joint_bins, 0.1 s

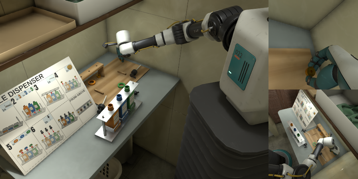R joints -11 61 69 24 -68 84, 253 -756 57, -12 -4 -99, 0 -100 4, 18, tips 15 29 124, 24 63 125, 6 61 125, -10 41 57, -22 42 51. Torso joints 449. Base. Camera 496 440 808, -20 -75 -63, -97 26 0

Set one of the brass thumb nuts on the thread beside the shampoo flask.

125 130 144 130 120 123 10 128 128 128 128 128 128 128 128 128 128 128 128 128 128 128 128 128 128 128
